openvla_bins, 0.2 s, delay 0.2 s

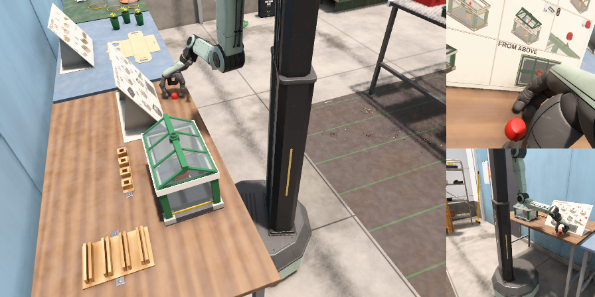R -238 -267 1560, 3 86 51, -98 -8 19, 50, tips 19 21 149, 31 91 150, 8 91 150, -13 48 80. Base. Camera 857, -6 -74 -67

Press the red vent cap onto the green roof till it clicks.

128 128 128 128 128 128 100 128 131 128 128 125 128 128 126 128 128 128 128 128 128 128
